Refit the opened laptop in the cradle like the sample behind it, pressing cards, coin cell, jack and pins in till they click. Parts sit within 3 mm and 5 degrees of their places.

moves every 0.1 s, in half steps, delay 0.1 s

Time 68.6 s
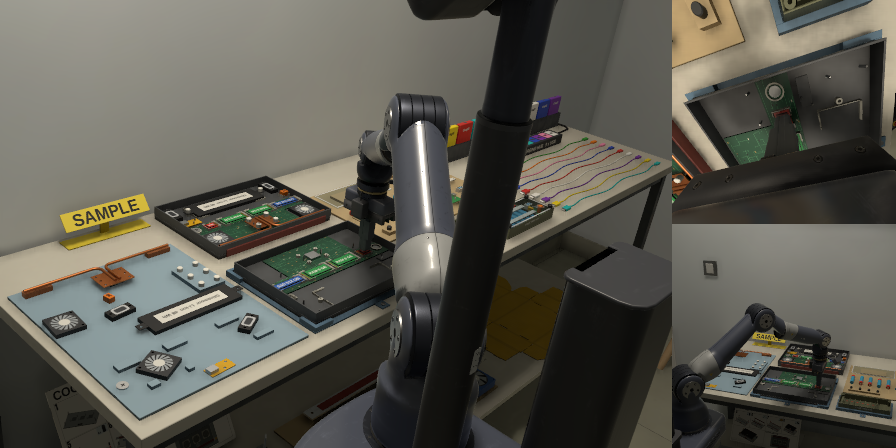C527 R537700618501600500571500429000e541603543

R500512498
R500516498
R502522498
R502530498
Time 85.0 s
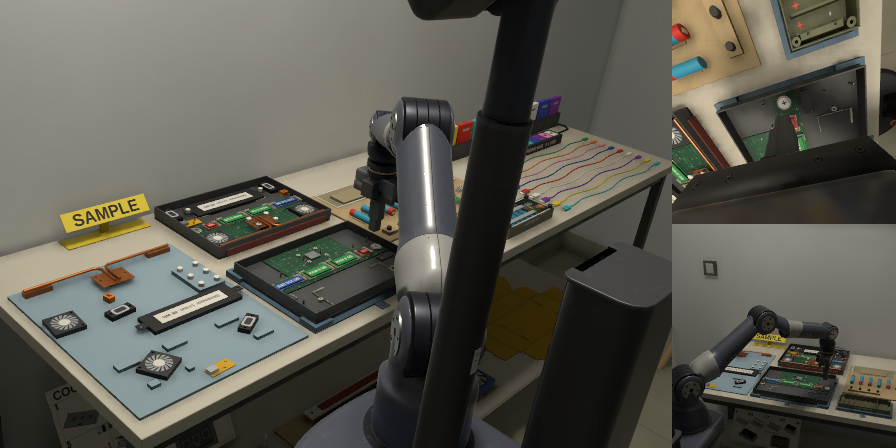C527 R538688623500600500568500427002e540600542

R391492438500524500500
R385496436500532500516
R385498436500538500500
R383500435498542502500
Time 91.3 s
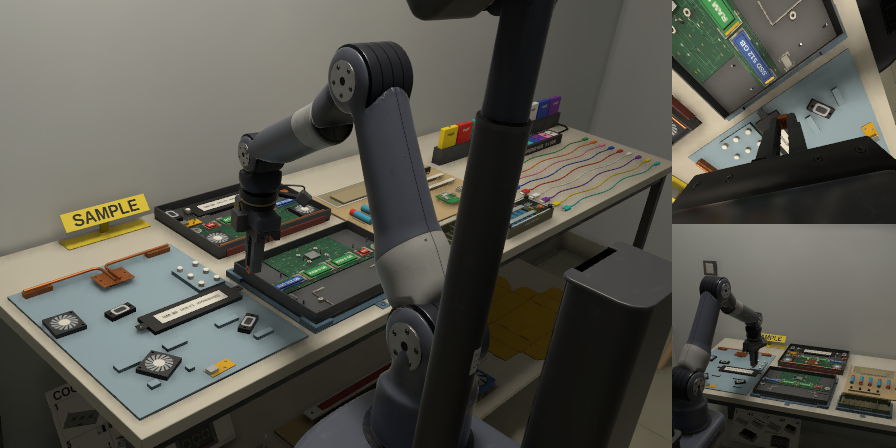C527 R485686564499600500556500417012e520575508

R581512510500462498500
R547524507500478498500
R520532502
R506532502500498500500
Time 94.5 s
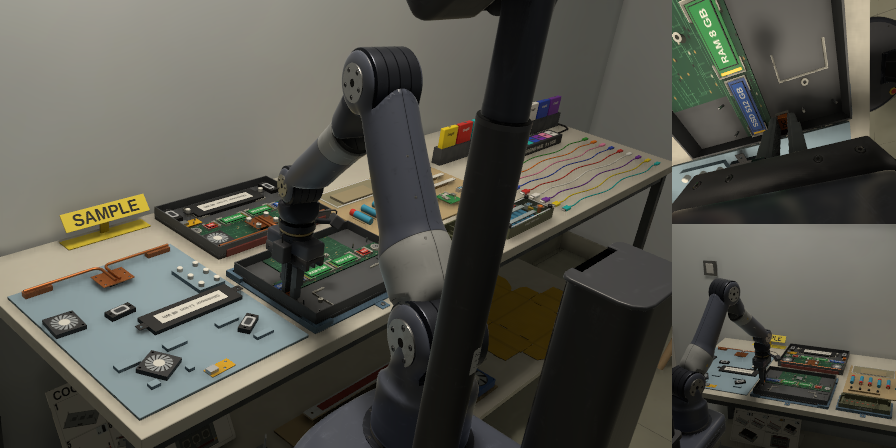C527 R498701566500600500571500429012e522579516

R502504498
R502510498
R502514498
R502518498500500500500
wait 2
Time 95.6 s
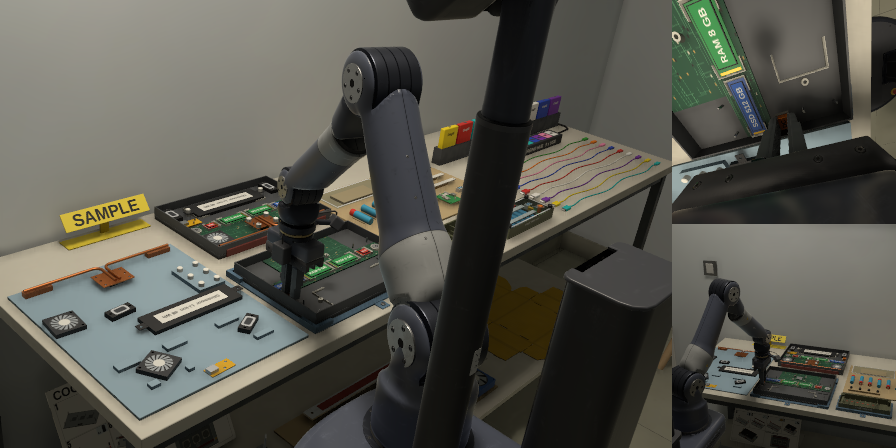C527 R497701566500600500571500429012e522579516

R502498498500500500507
hold
hold
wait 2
R502490500
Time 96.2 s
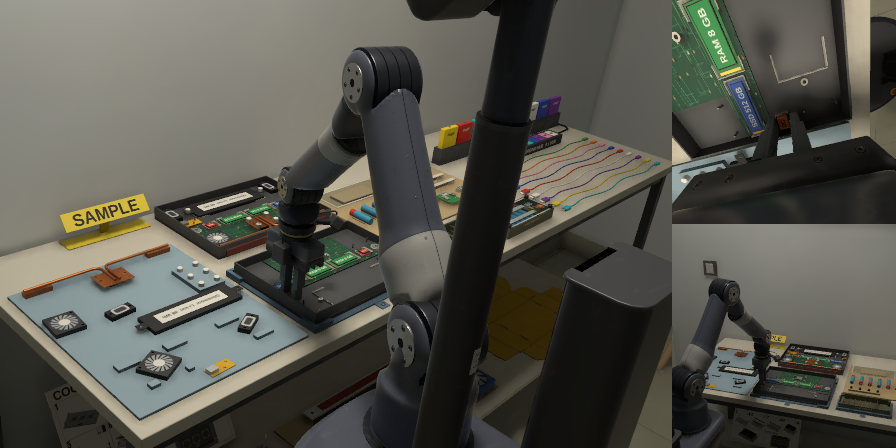C527 R498701565500600500571500429019e522579516

R500478500
R500458496
R495444488
R485444467
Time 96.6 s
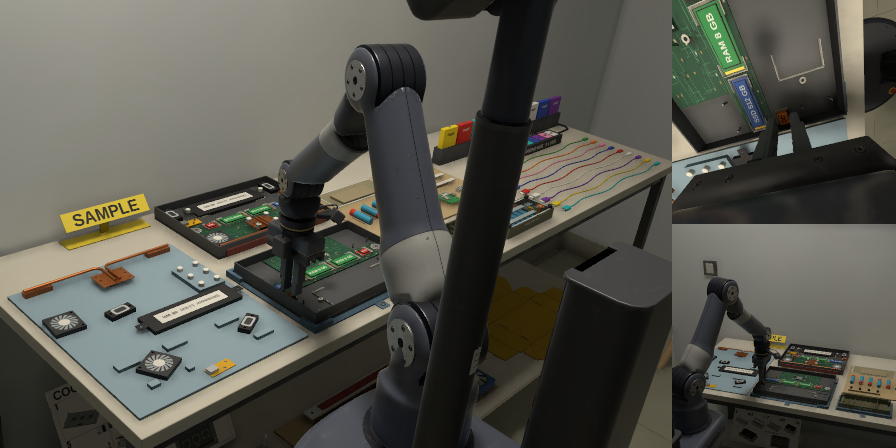C527 R497693565500600500571500429019e524575511

R474454442500498500507
R459472415
R450490395498498500510
R445498388498496500500
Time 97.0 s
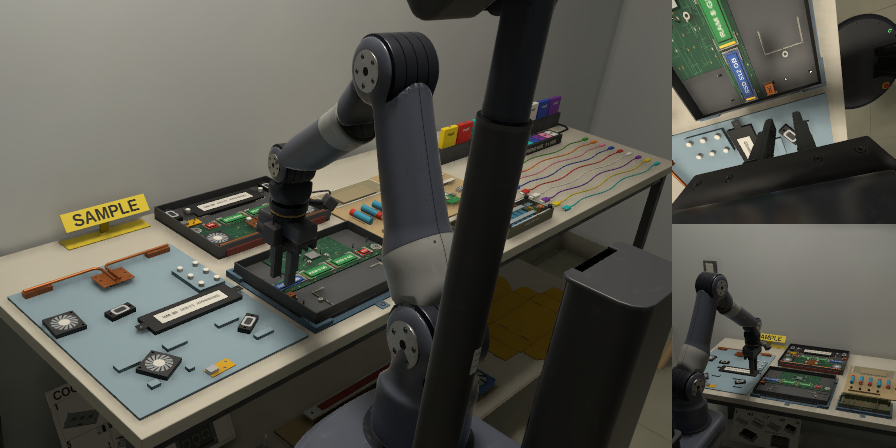C527 R488686547500600500572500430035e523569498

R445500386500496500500
R445500386500496500500
R446502390
R455512407498498500500
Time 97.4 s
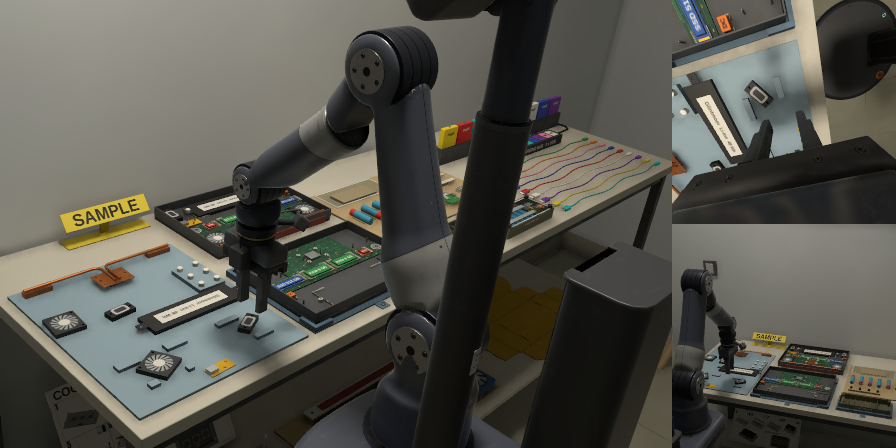C527 R477687526501600501573500432036e520566487

R464522426
R478532453
R490536479
R498534494
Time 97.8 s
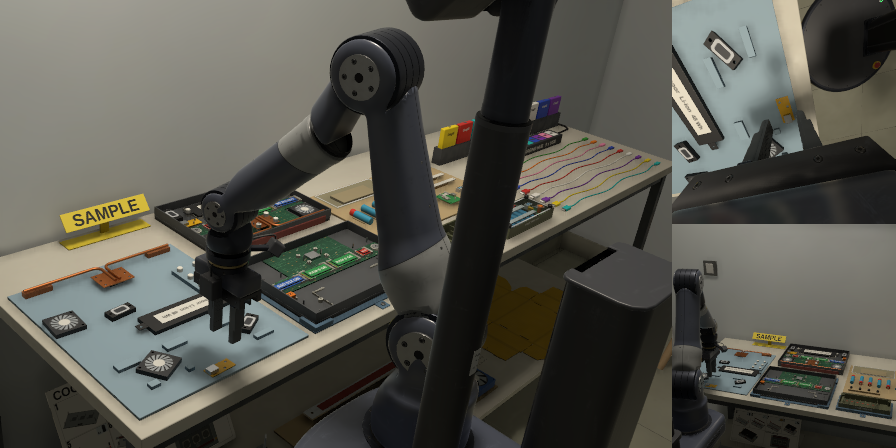C527 R470693512501600500574500433036e514568485

R502528500
R502522500
R502514500
R502506500
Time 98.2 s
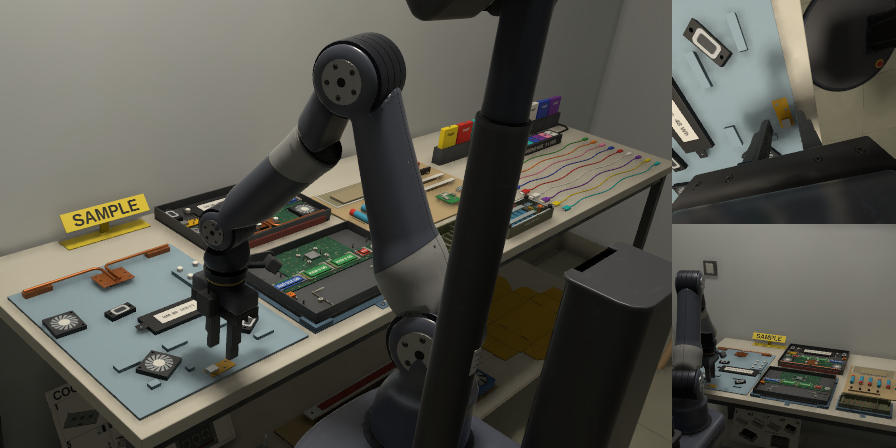C527 R470698512501600500574500433036e511570487

R502502500
hold
hold
hold
R500506502500498502500
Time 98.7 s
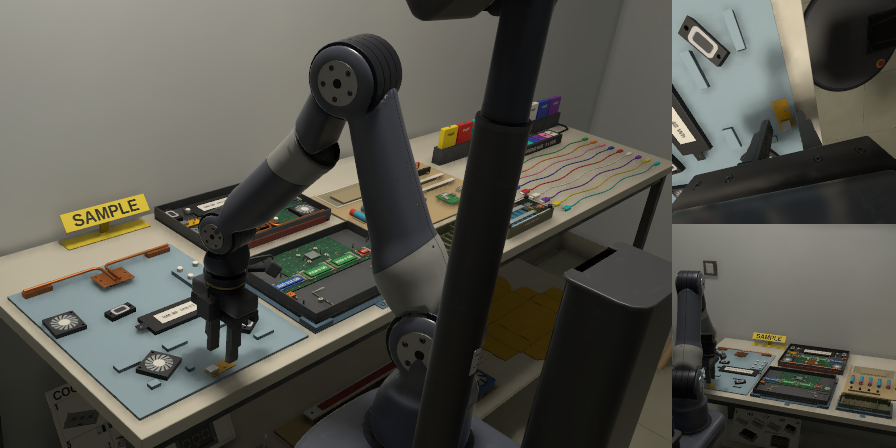C527 R470699512500600500574500433036e510570487

R500512504
R502520504
R502524502
R502524500
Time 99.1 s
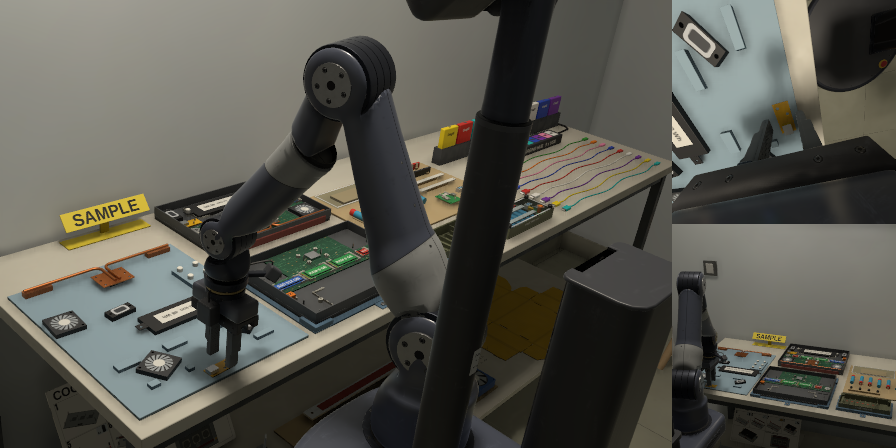C527 R470703512500600500574500433036e508572489

R502520500
R502512500
R500504500
hold
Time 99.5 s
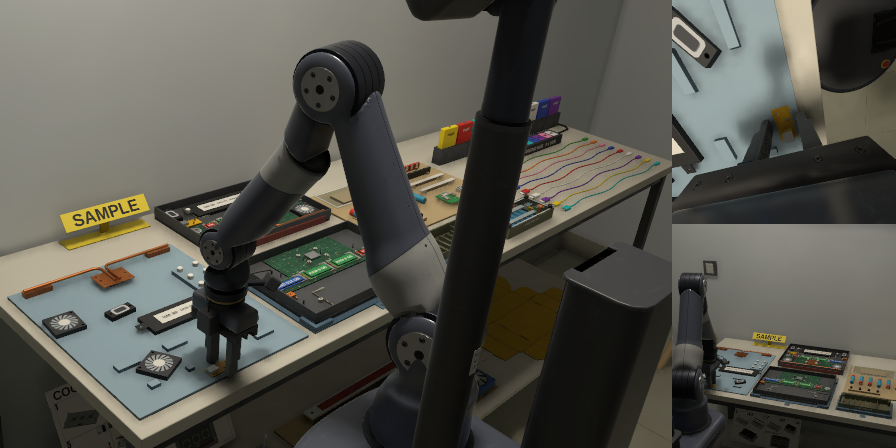C527 R470706512500600500574500433036e505573491

hold
R502502500500500500479
hold
hold
hold
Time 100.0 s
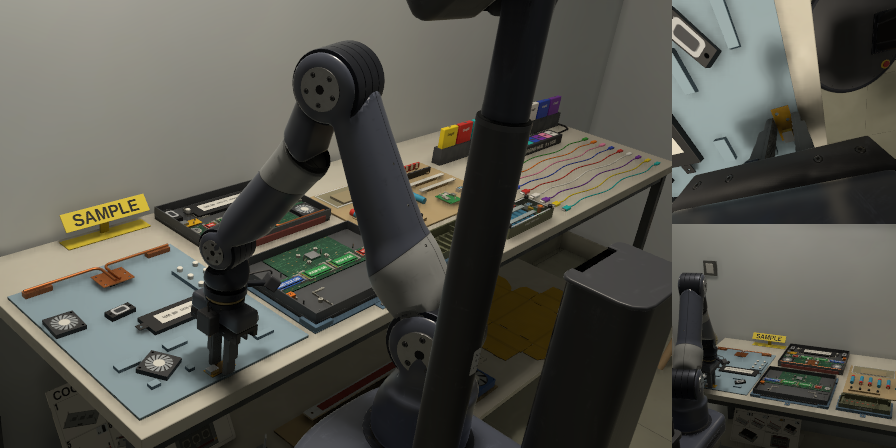C527 R470706512500600500574500433023e505573491

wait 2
R502490500
R502478500
R502458500
R502440502500502500500
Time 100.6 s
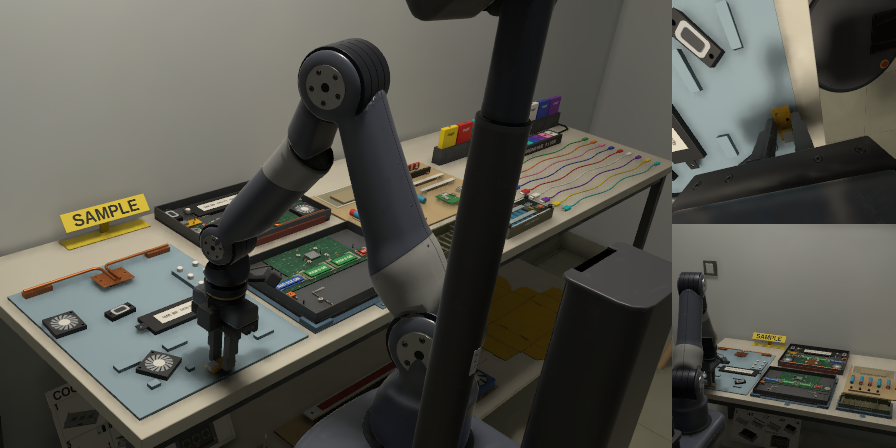C527 R470699512500600500574500433023e509571489

R507432510500510500500
R518436523500524500500
R538454551500550500500
R556472578500572500500
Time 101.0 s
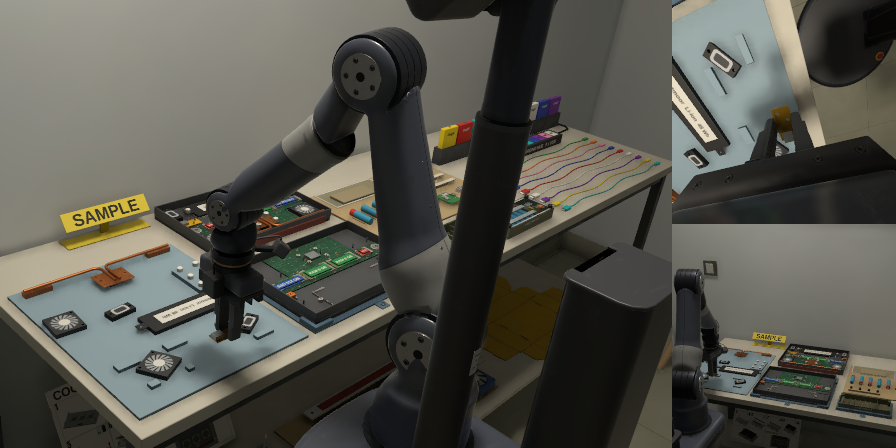C527 R476687520499600500553500415023e520566485

R569486595500584500500
R576496603500588498500
R580500608500590498500
R581500610500590500500
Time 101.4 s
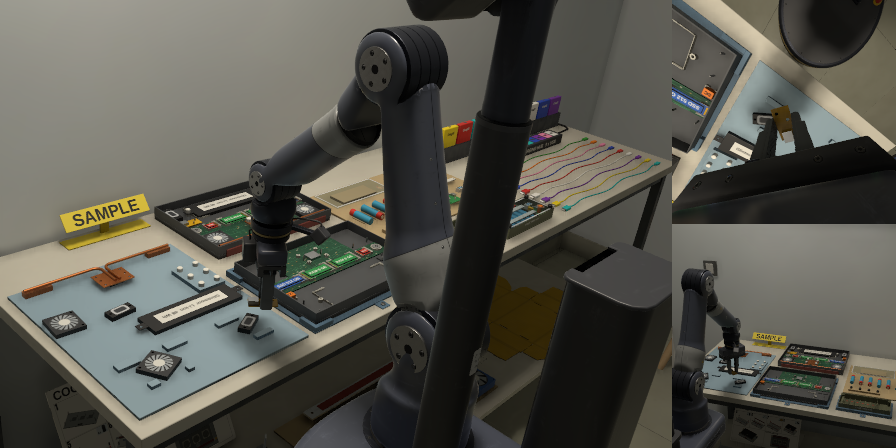C527 R491686540500600499498499400023e526566493

R580500608502592500500
R580502608502590498500
R580502608500590498500
R580502608500592500500
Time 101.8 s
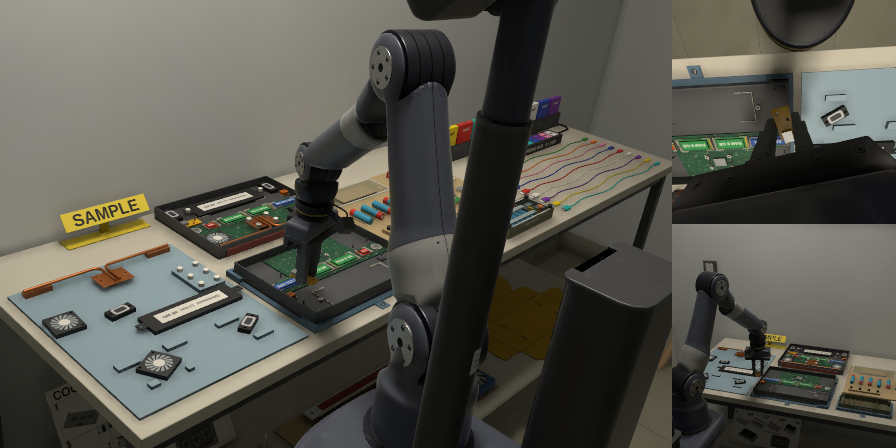C527 R508686563499600500435499424023e531570505

R580500608502592498500
R581500610502590498500
R578502608502590500500
R578502608502590500500
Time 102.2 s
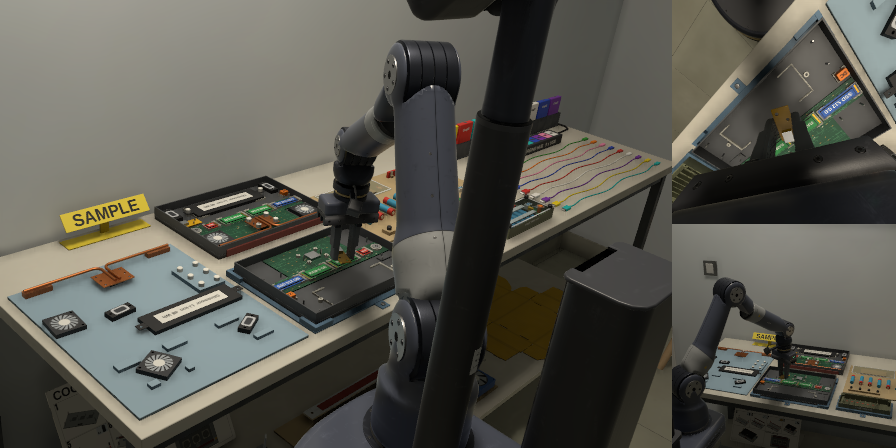C527 R528686590499600500400499493023e537577519

R578500608500590498500
R576502603500588498500
R567510593502584500500
R556518576502576500500
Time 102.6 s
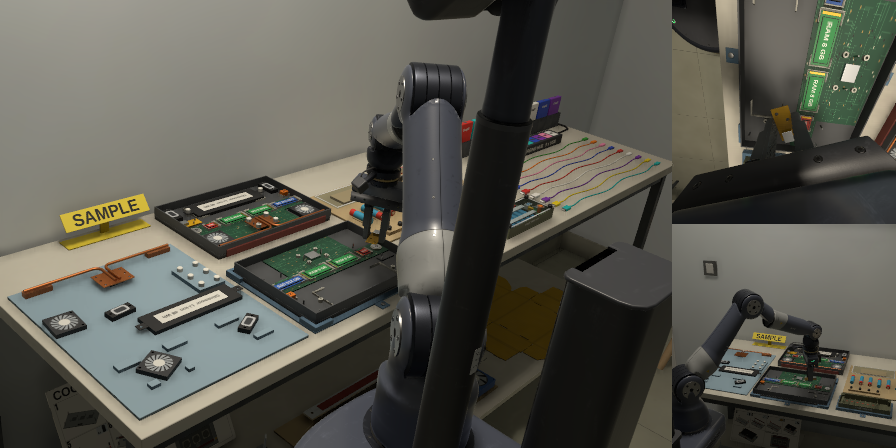C527 R544687611500600500416500555023e544590534

R538528551502554500500
R518536525502530500500
R505536508
R502530500500504500500
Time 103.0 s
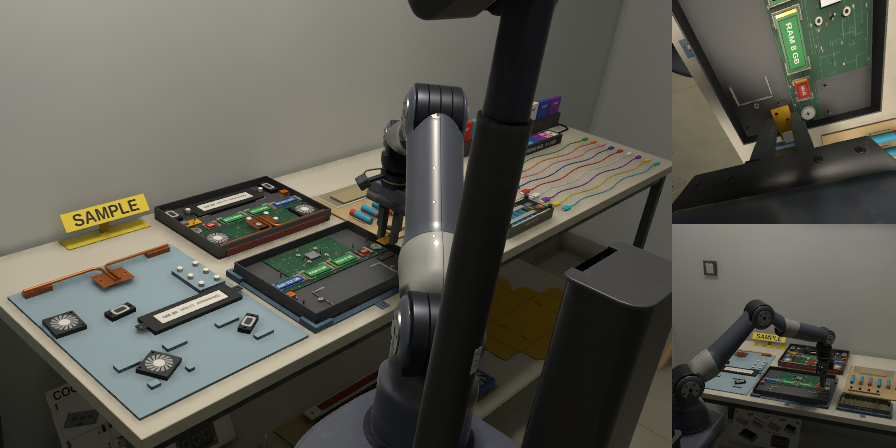C527 R548694616500600501429500570023e547598540

R500522498
R500514498
R500508498
R500504498
